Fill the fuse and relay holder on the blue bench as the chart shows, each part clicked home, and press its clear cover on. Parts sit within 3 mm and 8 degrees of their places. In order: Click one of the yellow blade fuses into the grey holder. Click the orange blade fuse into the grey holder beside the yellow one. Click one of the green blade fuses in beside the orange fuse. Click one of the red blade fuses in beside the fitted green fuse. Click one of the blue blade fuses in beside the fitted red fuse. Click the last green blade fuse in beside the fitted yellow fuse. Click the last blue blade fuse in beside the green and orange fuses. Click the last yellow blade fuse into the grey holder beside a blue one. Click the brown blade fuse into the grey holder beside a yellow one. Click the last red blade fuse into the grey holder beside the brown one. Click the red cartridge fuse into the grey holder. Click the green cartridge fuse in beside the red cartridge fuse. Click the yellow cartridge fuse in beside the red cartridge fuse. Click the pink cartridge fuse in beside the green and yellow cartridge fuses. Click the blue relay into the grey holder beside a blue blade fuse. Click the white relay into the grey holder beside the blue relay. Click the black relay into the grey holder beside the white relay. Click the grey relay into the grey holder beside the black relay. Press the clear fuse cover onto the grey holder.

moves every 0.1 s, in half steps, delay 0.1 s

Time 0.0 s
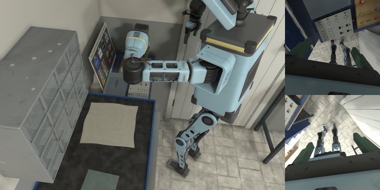C547 R585696560499600500561501579110e639595590 L507713517500600500562500579110e498664440

hold
B500501502
B500503509
B500506519
B501509528
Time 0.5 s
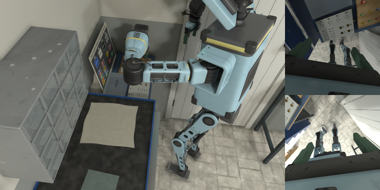C547 R582696558499600500559501580110e636595589 L506713513500600500560500580110e499664435

B501512537
B500514545
B500517552
B500519559
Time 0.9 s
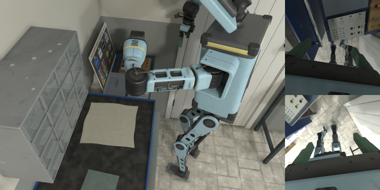C547 R570696548499600499548501588110e619595586 L501713493500600500549500587110e503664415

B500521566
B500523571
B501525575
B500525578
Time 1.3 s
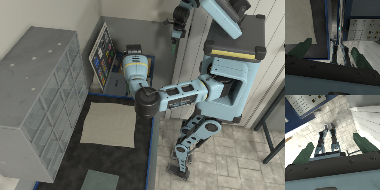C547 R556696531499600499532501595110e601595579 L498713465500600500532500595110e513664393

B500525580
B500526582
B500527582
B500526581
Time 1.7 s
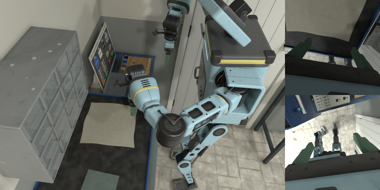C547 R542696502499600499505501600110e569595557 L503713422500600500505500600110e540664353

B500525579
B500524576
B500523571
B500522566
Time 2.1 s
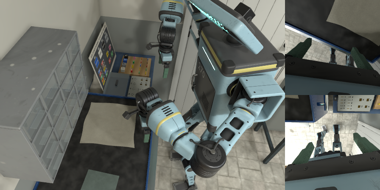C547 R536696475500600499482501598110e550595535 L516713388500600500482500598110e568664330

B500520561
B500517554
B500515546
B501512539
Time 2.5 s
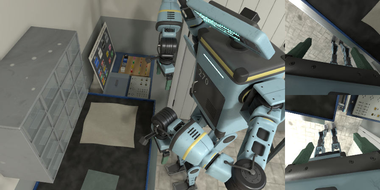C547 R535696456500600499467501595110e541595521 L529713368500600500468500595110e586664320

B501510530
B500507521
B500504512
hold
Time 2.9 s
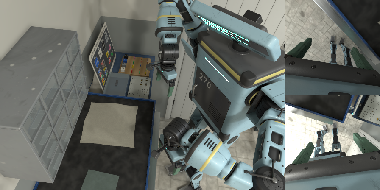C547 R536696446500600499459501591110e536595509 L538713358500600500460500592110e601664314

hold
hold
hold
hold
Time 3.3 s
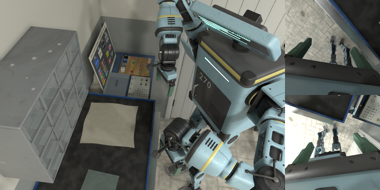C547 R536696447500600499460501591110e536595509 L537713358500600500460500592110e601664314

hold
hold
hold
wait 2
R502502498498498498500
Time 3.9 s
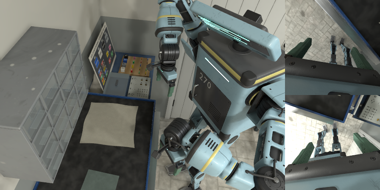C547 R536696447500600499459501591110e536595509 L538713358500600500460500592110e601664314

R504502496496496494500e483514513
R506504496494496492500e471526519
R506504496494494490500
R506506496492492490500e463536528
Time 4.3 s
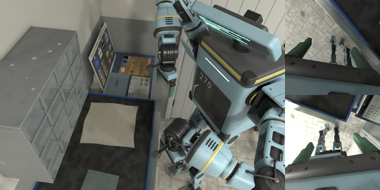C547 R537697446505600495457507590110e531599512 L538713358500600500460500592110e601664314

R506504494489494488500e460544534
R504506496487494487500e458552540 Le498504500
R500506496485494487500e460558542
R498504496483494489500e462564548
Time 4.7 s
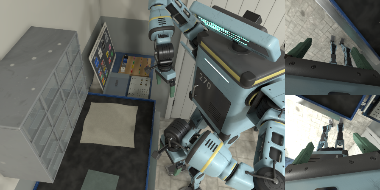C547 R538698445514598486453519586110e522610521 L537713358500600500460500592110e601664314

R492508500483496487500e463574554
R486510505483500487500e469580560
R482510509483502489500e475586563
R477512515482504491500e487586569
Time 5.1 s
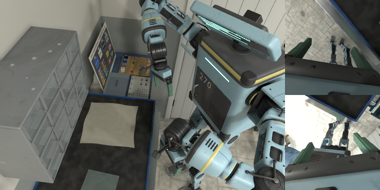C547 R535699446523594474455534583110e515626533 L537713358500600500460500592110e601664314

R471518521484508493500e495588572
R465520530486510495500e508588574
R462528540488514495500e520586577
R458532548490516496500e534578578
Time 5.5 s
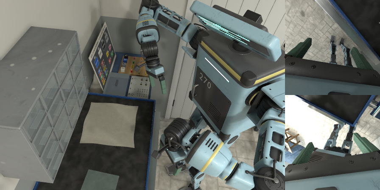C547 R528704452525589462463545581110e517645549 L538713358500600500460500592110e601664314

R457536560494518498500e544572576
R457538570496520500500e556560575
R460546582500522502500e566552573
R462544592506524504500e573540571
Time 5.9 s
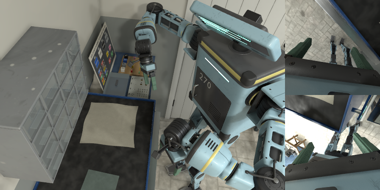C547 R518713468519588456475547585110e529659566 L538714358500600500460500592110e601664314

R469542600510524504500e577524562
R475544607514522503500
R481538611516522505500
R487534613518520505500e576496544
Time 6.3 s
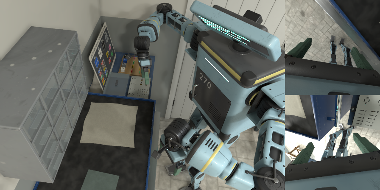C547 R513722491509592462489539592110e546663578 L538713358500600500460500592110e601664314

R496530614522518505500e576486534
R500522614524518505500e571474529
R505518608524516503500e565476521
R507506600522514503500e561472517
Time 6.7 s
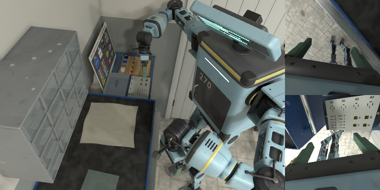C547 R513727516502597477501523597110e562659585 L537713358500600500460500592110e601664314

R511506594522512501500e549470510
R510498584522510503500e544468508
R512498574520508501500e536472504
R511496560516506501500e532476502
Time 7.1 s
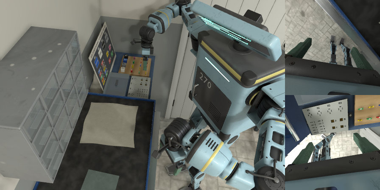C547 R515727534500600492508508599110e572652586 L538713358500600500460500592110e601664314

R510494548512504499500e524480501
R508494534510502500500e516484499
R503496520506502500500
hold
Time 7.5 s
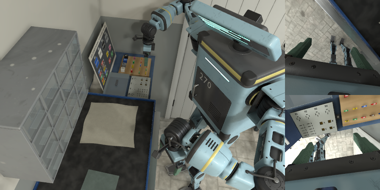C547 R517726542500600499511500599110e576649586 L538714358500600500460500592110e601664314

R500498502
R500500500
hold
R500502500502500500460
R496516502502500500460
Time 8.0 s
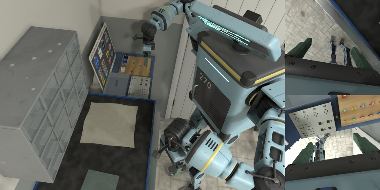C547 R517726542500600500511500599109e576649586 L538713358500600500460500592110e601664314

R492538504500500500460
R486562509500500500460
R481578513500500500460
R483572511500500502472
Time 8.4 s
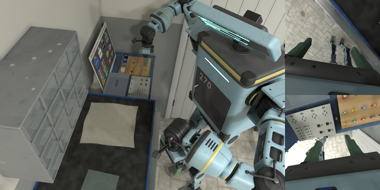C547 R515736544500600500511500599052e570651586 L538713358500600500460500592110e601664314

R488554509
R494530504
R498512502500500500500
R498502500
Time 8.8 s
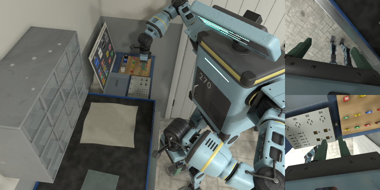C547 R513746545500600500511500599031e566653585 L538713358500600500460500592110e601664314

hold
hold
R507490514
R513484529
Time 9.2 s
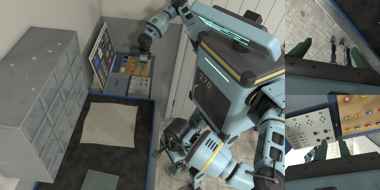C547 R513746545500600500511500599031e567652585 L538713358500600500460500592110e601664314

R518492547e540484506
R521512555e534488504
R518542549e512498501
R516570537
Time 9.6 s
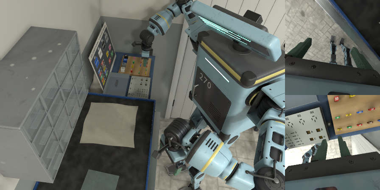C547 R517747556500600500511500599031e573650586 L538713358500600500460500592110e601664314

R509578522
R504576510500502500500
R502560504
R500540502
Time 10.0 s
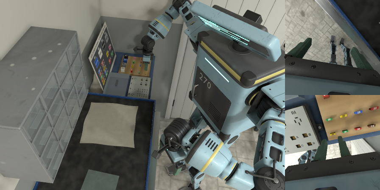C547 R518763560500600500512500599031e565654585 L538713358500600500460500592110e601664314

R502522500
R500508500
hold
hold
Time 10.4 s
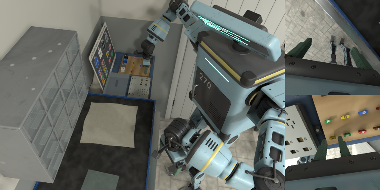C547 R518767560500600501512499599031e564655585 L538713358500600500460500592110e601664314

hold
R500510500
R498520500
R500522500
R500516500498500500500
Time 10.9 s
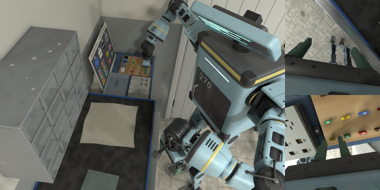C547 R518770560500600501512499599031e561657584 L538713358500600500460500592110e601664314

R500510500
R500506500
hold
hold
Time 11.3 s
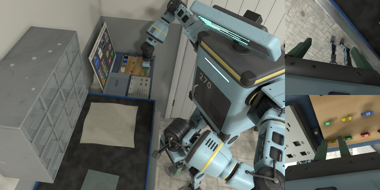C547 R518772560500600500512500599031e561657584 L538713358500600500460500592110e601664314

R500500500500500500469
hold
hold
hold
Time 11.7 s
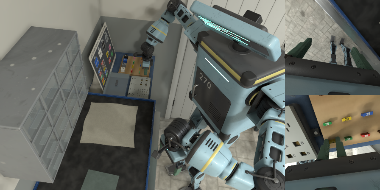C547 R518772560500600500512500599018e561657584 L538713358500600500460500592110e601664314

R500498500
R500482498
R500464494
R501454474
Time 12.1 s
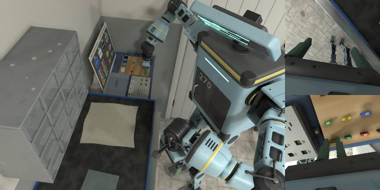C547 R518769560500600500512500599018e562656584 L537713358500600500460500592110e601664314

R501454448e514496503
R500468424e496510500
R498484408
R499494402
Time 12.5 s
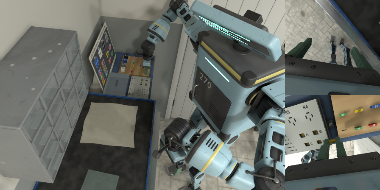C547 R518761545500600500512500599019e562657584 L538713358500600500460500592110e601664314

R501498400
R501500402
R501500402
R499500402
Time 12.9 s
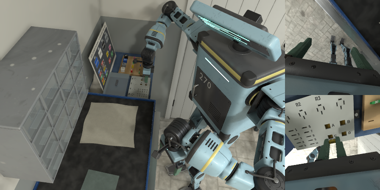C547 R518761523500600500512500599018e549664580 L538713358500600500460500592110e601664314

R499500402
R502504410
R500506422
R501510442
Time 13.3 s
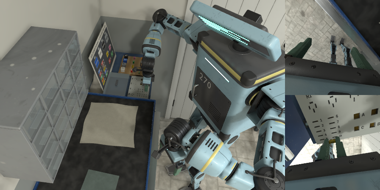C547 R518761504500600500512500599018e536673571 L538713358500600500460500592110e601664314

R500512462
R499510484e483506485
R500506496
hold
